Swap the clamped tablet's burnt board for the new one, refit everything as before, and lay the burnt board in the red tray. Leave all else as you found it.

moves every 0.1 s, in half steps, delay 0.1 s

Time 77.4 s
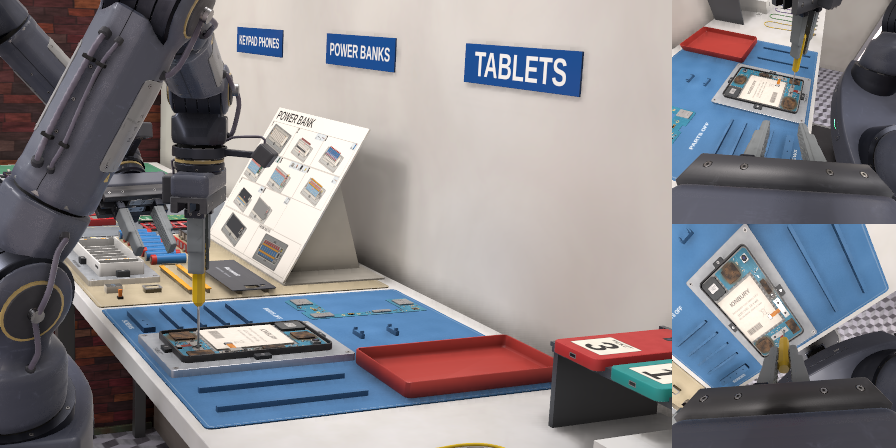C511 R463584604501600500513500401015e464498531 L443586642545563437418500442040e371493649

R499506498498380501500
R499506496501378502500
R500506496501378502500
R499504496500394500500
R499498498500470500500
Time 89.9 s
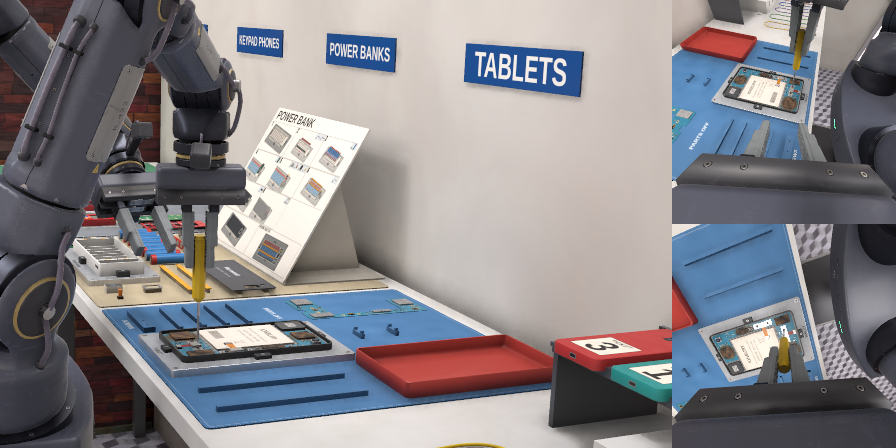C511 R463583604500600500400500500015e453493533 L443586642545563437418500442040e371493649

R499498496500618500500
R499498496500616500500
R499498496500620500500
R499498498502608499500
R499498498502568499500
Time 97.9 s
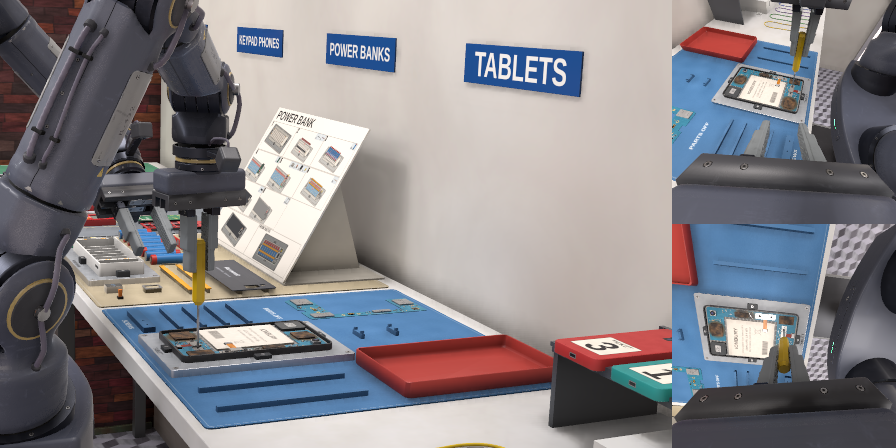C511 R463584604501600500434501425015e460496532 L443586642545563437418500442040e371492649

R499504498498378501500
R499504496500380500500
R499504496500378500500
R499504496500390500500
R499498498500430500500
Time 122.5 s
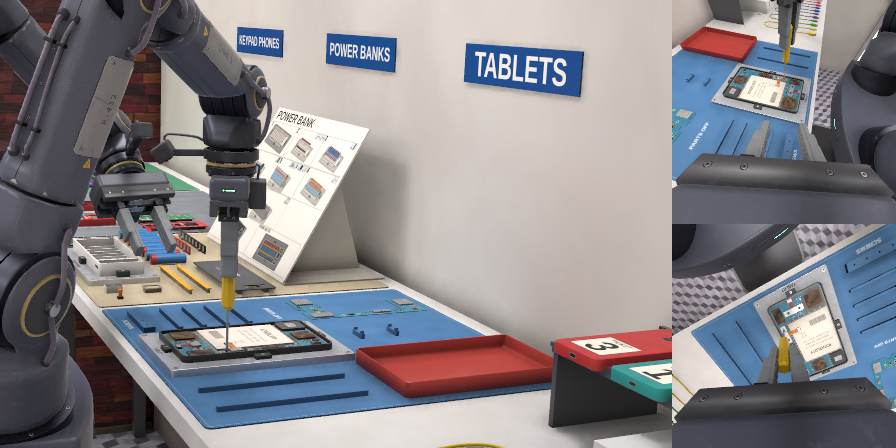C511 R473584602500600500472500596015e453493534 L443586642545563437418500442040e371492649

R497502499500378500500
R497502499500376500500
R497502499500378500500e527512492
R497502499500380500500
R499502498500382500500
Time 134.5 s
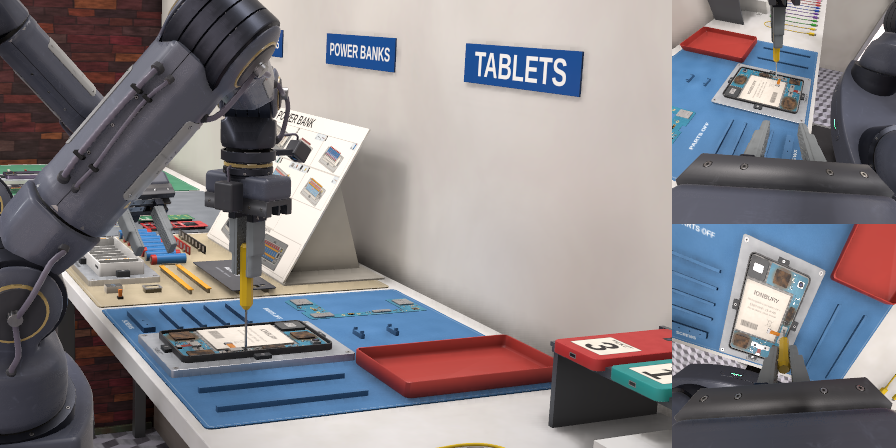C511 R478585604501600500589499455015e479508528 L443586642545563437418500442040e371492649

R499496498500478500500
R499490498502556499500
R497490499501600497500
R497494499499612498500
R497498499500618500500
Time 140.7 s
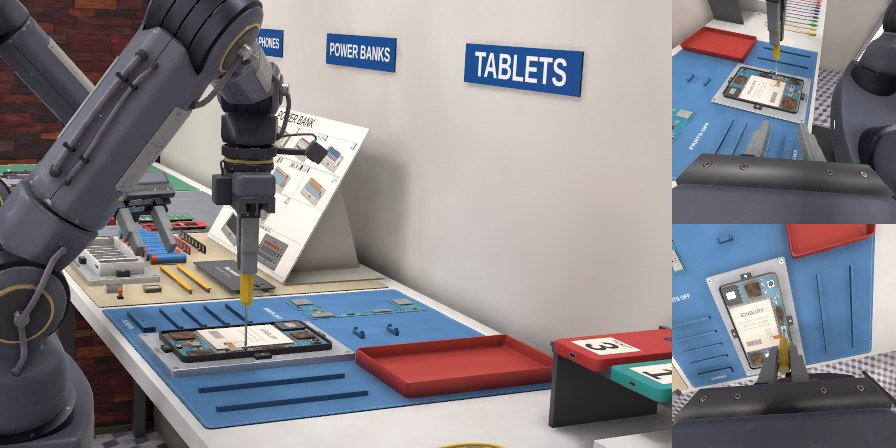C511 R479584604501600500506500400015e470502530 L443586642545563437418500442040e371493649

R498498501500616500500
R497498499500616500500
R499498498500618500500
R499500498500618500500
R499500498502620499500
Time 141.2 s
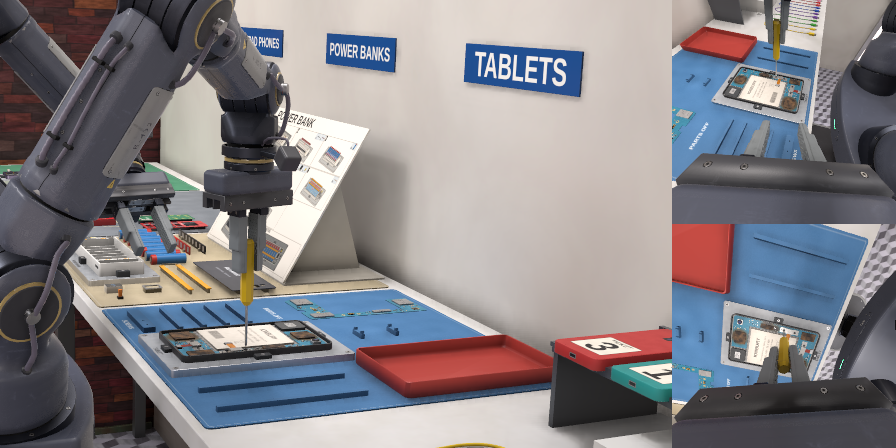C511 R479584605500600499413500450015e464498533 L443586642545563437418500442040e371493649

R499498498502616499500e485492506
R499498498500618500500
R501498497500618500500
R499498498500620500500
R499498498502618499500
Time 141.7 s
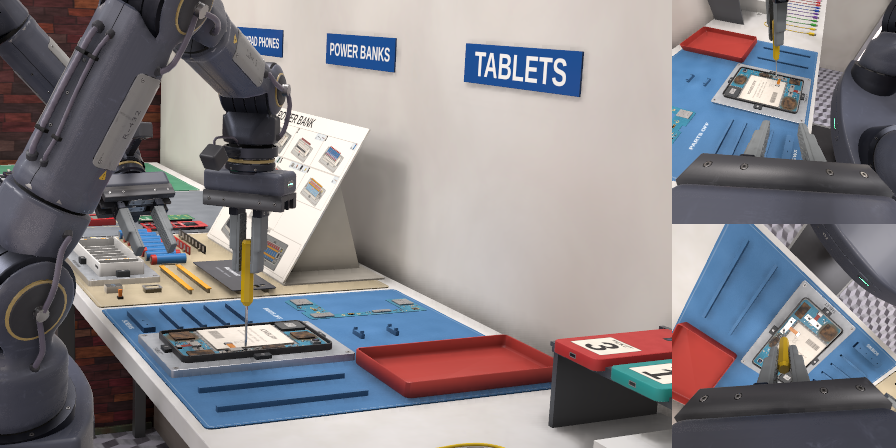C511 R479583604500600499417501555015e459495535 L443586642545563437418500442040e371493649

R499500498502618499500
R499500496500608500500
R499498498500568500500
R499498498500524500500
hold
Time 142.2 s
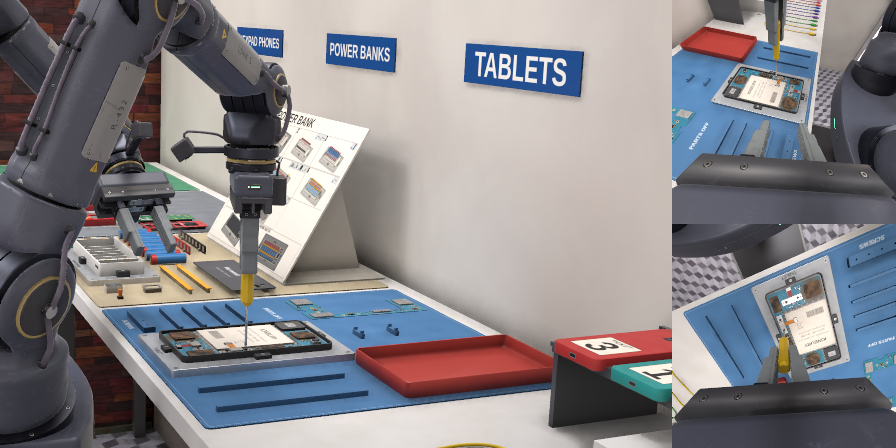C511 R479584604500600500488500599015e455494537 L443586642545563437418500442040e371493649

hold
R497500499502526499500
R497500499501552497500
R497500499499560498500
R499502498500558500500
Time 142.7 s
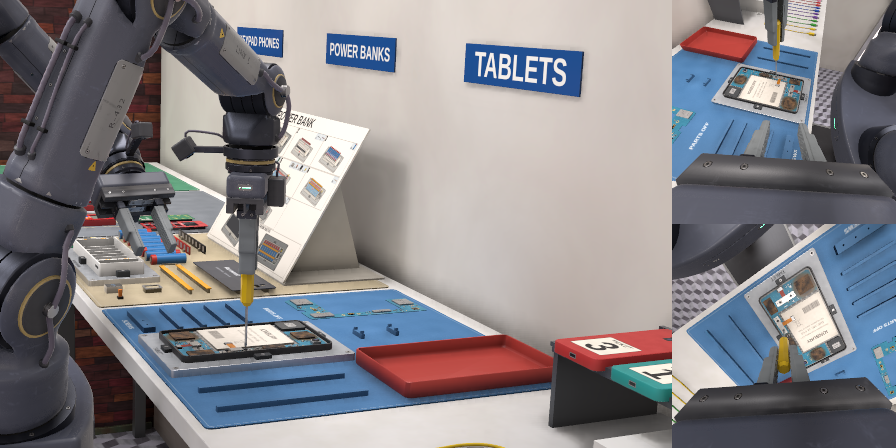C511 R479584604501600500514500599015e453493537 L443586642545563437418500442040e371493649

R499506498500536500500
R499508496500504500500
R499506496500452500500
R499506498500406500500
R499506498500386500500
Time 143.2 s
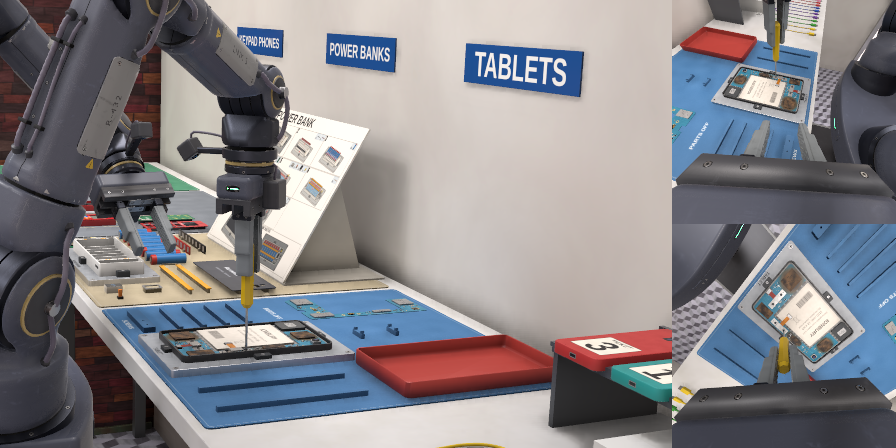C511 R479584604501600500510500599015e454494537 L443586642545563437418500442040e371492649

R499506498500380500500
R497506499500378500500
R499506498500380500500
R499506498500380500500
R499506496500378500500
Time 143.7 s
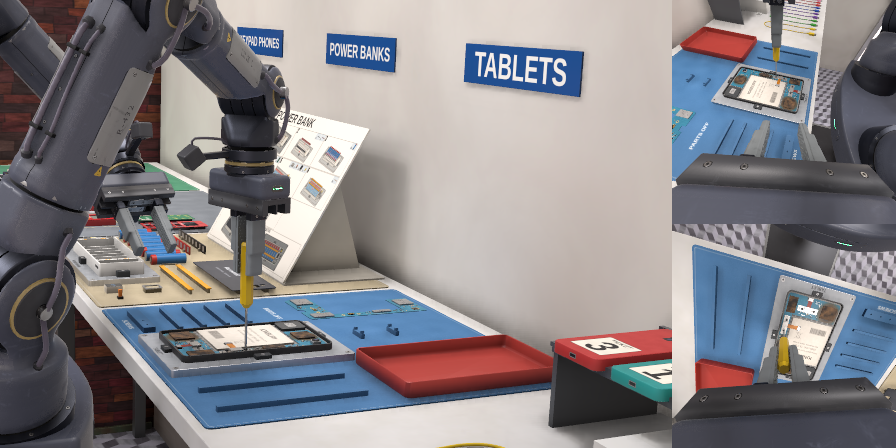C511 R479584605500600500416500554015e460496535 L443586642545563437418500442040e371493649

R499506498500380500500
R499506498500380500500e531516491
R499506498500380500500
R499506498500376500500
R499506498500378500500
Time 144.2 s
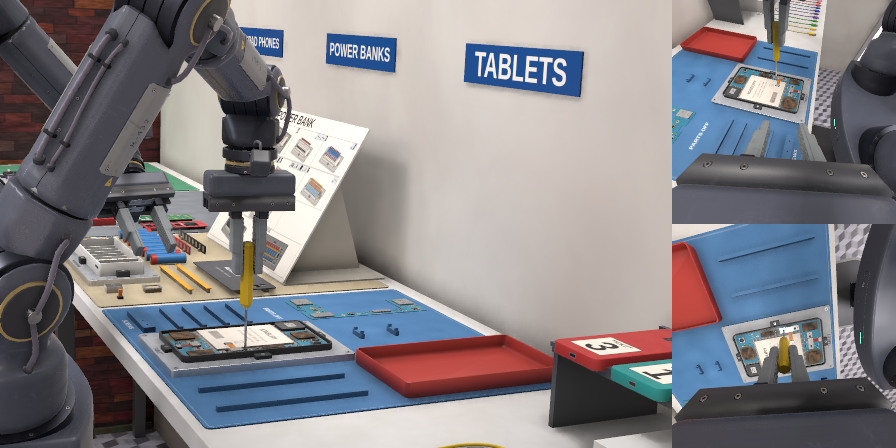C511 R479584605500600500415500447015e467499532 L443586642545563437418500442040e371492649

R499506498502380499500
R499506498502378499500
R499506498502378499500
R499506498500378500500
R499506498500378500500
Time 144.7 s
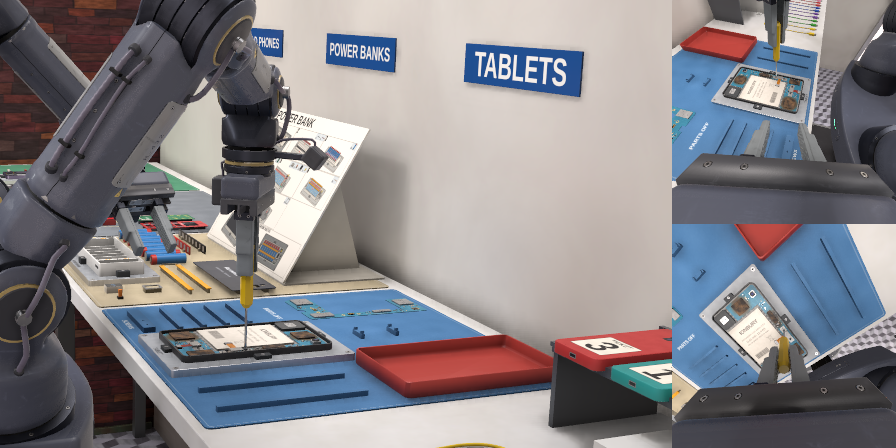C511 R478584604500600499509499400015e473504530 L443586642545563437418500442040e371492649

R499506498502378499500
R499506498503378501500
R499506498501380502500e537532491
R499504498500392500500
R499498498502472499500
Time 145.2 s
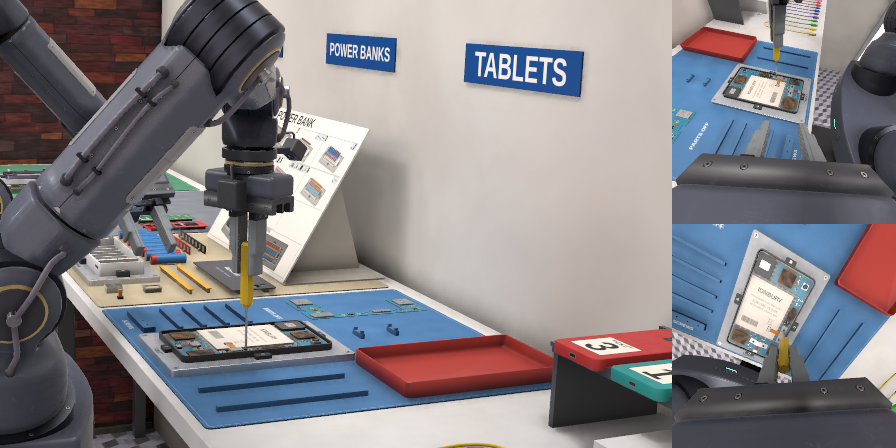C511 R479584604501600499593499464015e481510528 L443586642545563437418500442040e371493649

R499492498502554499500
R497492499502600499500
R497496499500612500500
R499498498500618500500
R500498500502618499500
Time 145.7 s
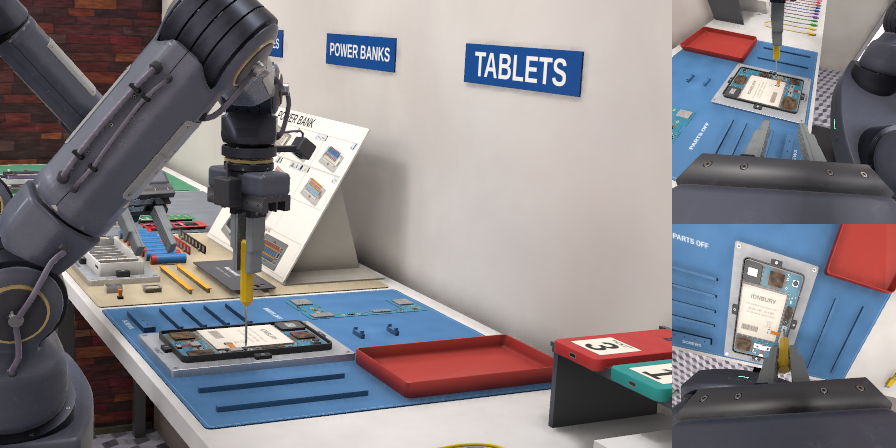C511 R479584604500600499553499415015e474504529 L443586642545563437418500442040e371493649

R497498499502616499500
R497498499500616500500
R499498498500618500500
R500498500502618499500
R499498498502618499500
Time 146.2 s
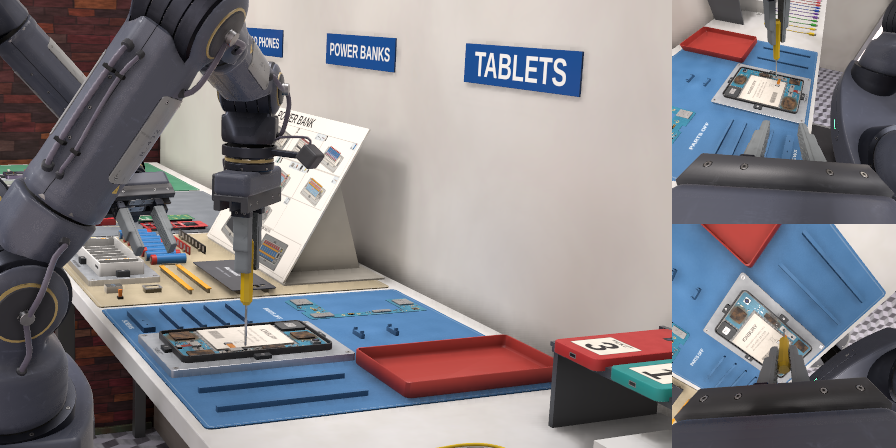C511 R479583604501600500447500415015e467499531 L443586642545563437418500442040e371493649

R499500498500616500500
R499498498500616500500
R499498498500616500500
R499498498502616499500e485494506
R499500498502618499500
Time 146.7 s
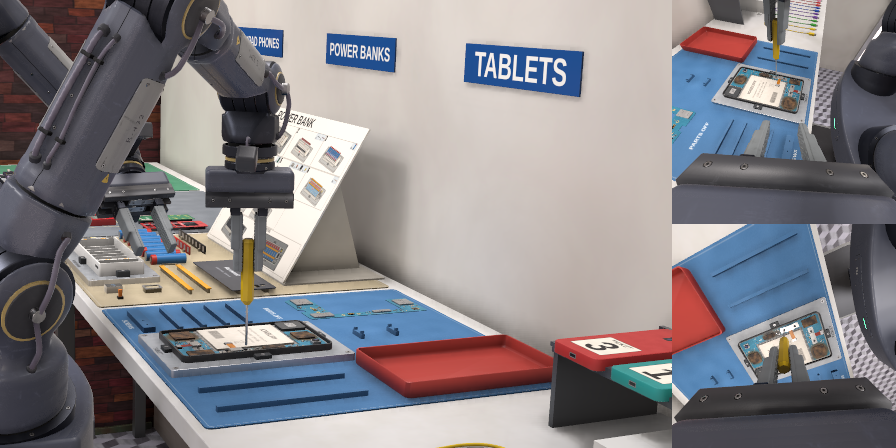C511 R479583604501600500401501510015e461496533 L443586642545563437418500442040e371493649

R499500498500616500500
R497498499501618502500
R497498499502618499500
R499498496502610499500
R499498498500568500500
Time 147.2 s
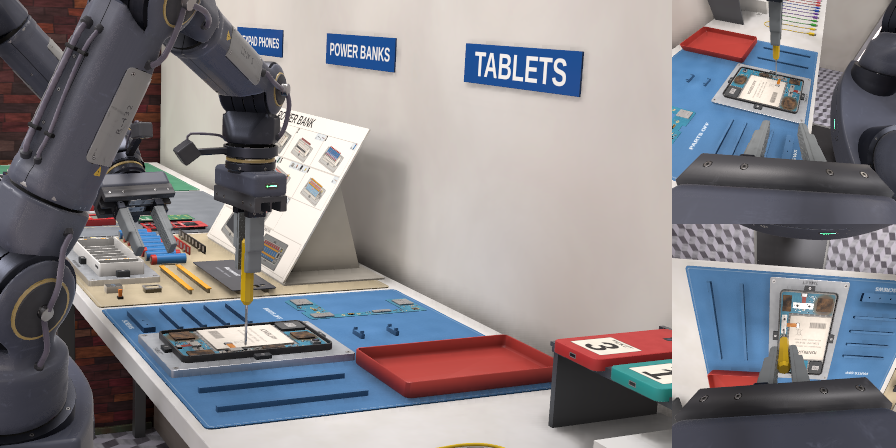C511 R479583604501600500473500596015e456494536 L443586642545563437418500442040e371493649

R499498498500524500500
R499500498
hold
R499500498500504500500
R499500498500524500500
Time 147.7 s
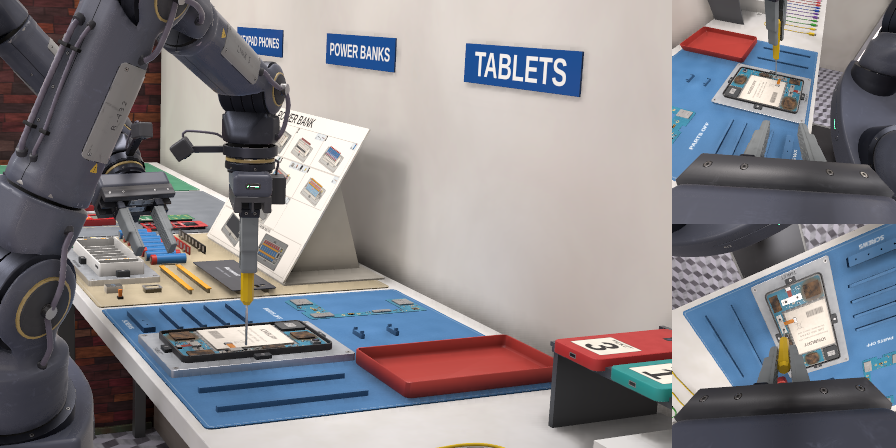C511 R479583604501600500484500599015e455494536 L443586642545563437418500442040e371493649

R499502496500548500500
R497502497500558500500
R497502499502554499500
R499504498502534499500
R499506496500504500500
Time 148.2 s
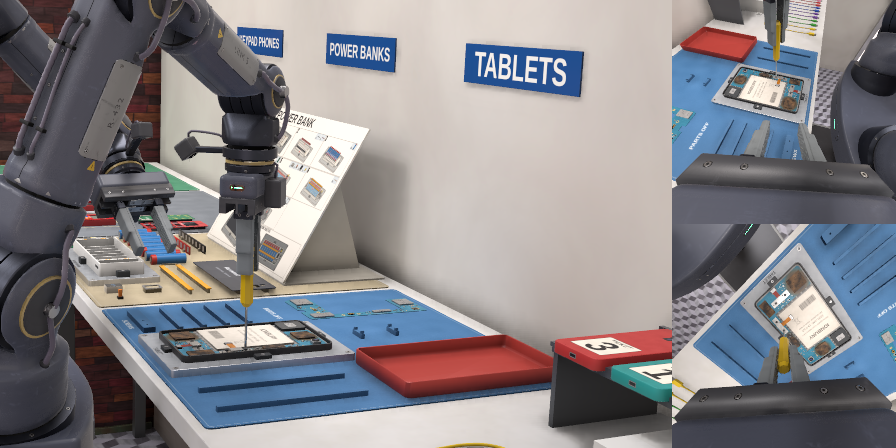C511 R479584604501600500526500596015e453493537 L443586642545563437418500442040e371493649

R499506498500452500500
R499506498498406501500
R499506498498386501500
R499506498500384500500
R499506498500382500500
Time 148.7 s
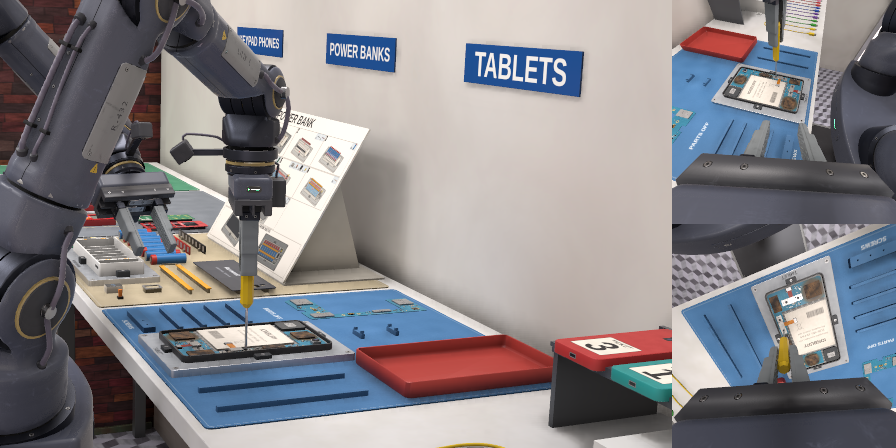C511 R479584605500600500462500592015e457495536 L443586642545563437418500442040e371493649

R497506497500380500500
R499506496500382500500
R499506496500378500500
R499506498500378500500
R499506498499380498500
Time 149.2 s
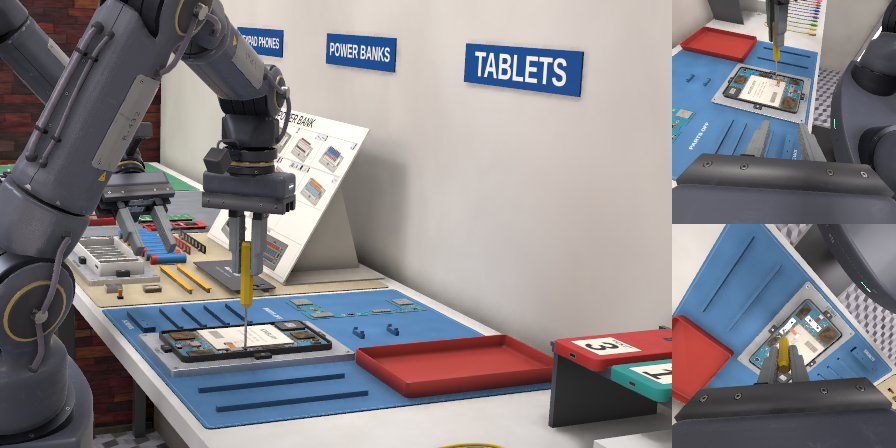C511 R479584604500600500400500507015e463497533 L443586642545563437418500442040e371493649

R499506498499380498500e531516493
R499506498500380500500
R499506498500380500500
R499506498500382500500
R499506498500380500500
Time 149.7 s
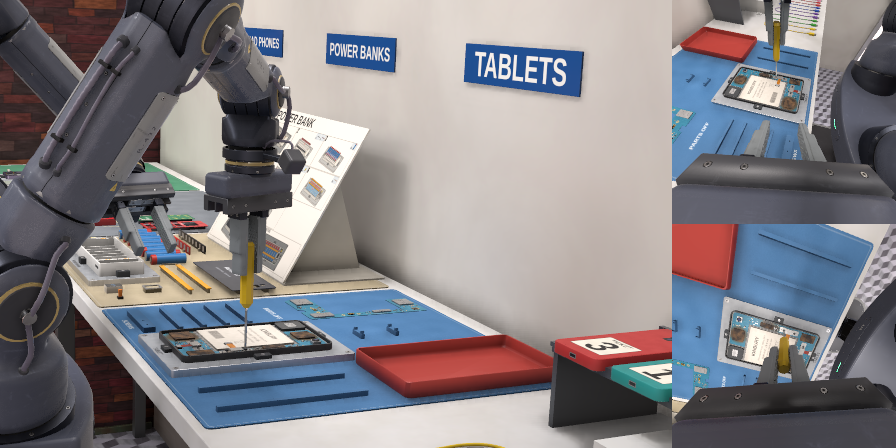C511 R478584604500600499449500414015e470501531 L443586642545563437418500442040e371492649

R499506498502382499500
R499506498502380499500
R499506498500380500500
R499506498500382500500
R499506498501382502500
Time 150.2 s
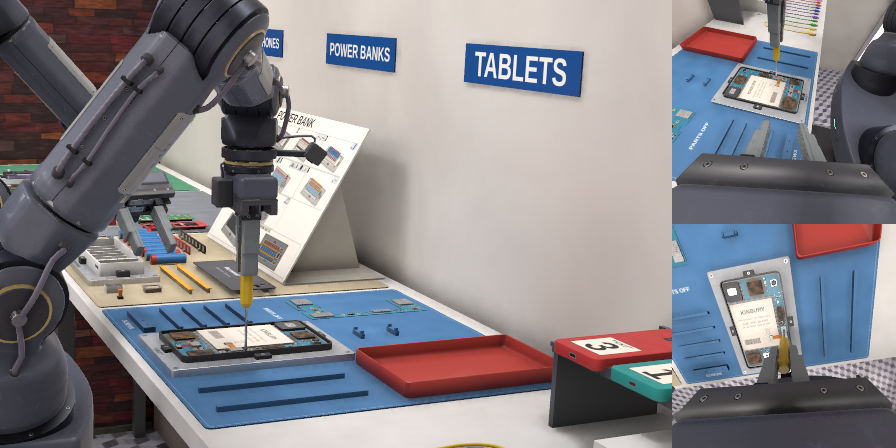C511 R478584604501600499554499416015e476506529 L443586642545563437418500442040e371492649

R499506498501380502500
R499504498503394501500e533532492
R499498498503470501500
R497492499502556499500
R497492499500598500500
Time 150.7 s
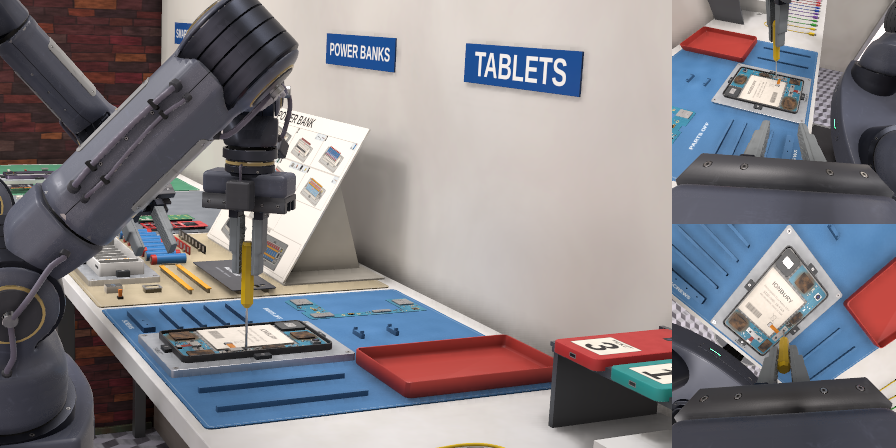C511 R479584604500600500593500464015e480509528 L443586642545563437418500442040e371493649

R497496499500612500500
R499498498500616500500
R497498499500618500500
R499498498502618499500
R500498500499618498500
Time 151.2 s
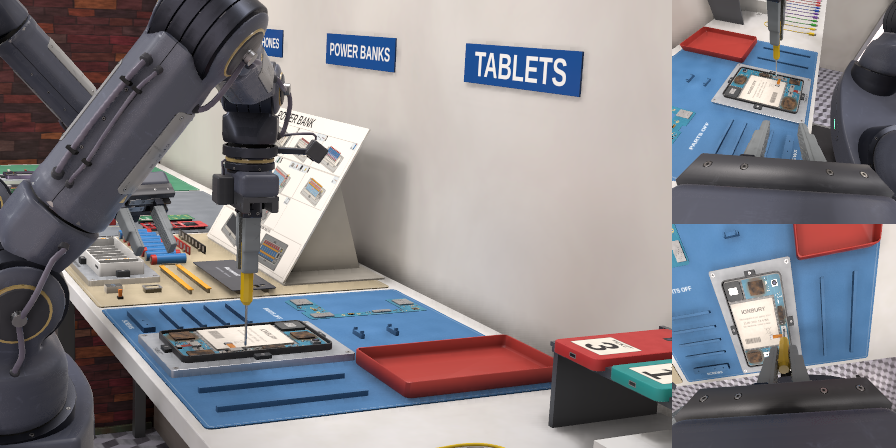C511 R478583604500600500514500401015e472503529 L443586642545563437418500442040e371493649

R499498498500620500500
R497498499500618500500
R499498498500616500500
R499500498500618500500
R499500498500616500500
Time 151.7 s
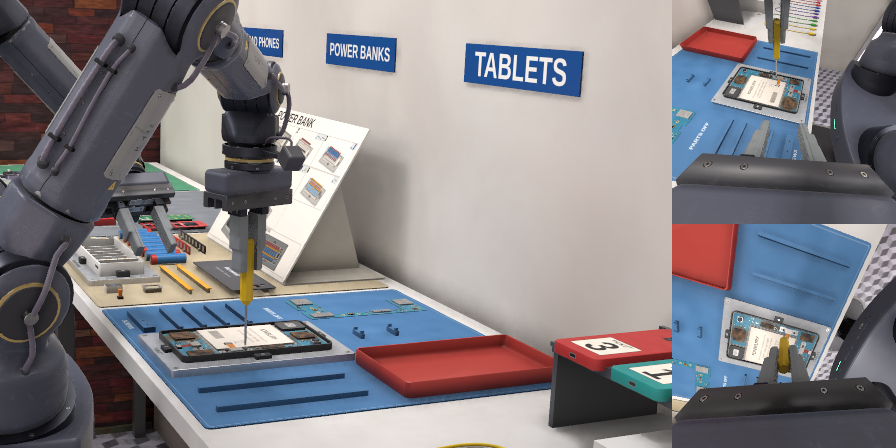C511 R479583604500600500417500445015e465498532 L443586642545563437418500442040e371493649

R499498498500616500500
R499498498502618499500
R499498498502616499500
R499498498500618500500e486494507
R499498498500620500500
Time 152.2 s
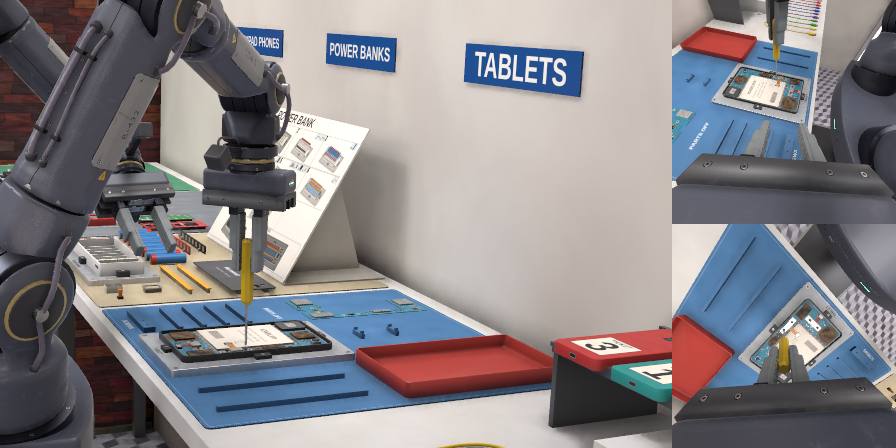C511 R479583604500600500413500550015e459496534 L443586642545563437418500442040e371493649

R499500498500618500500
R497500499500610500500
R499498498500568500500
R499498498502522499500
hold
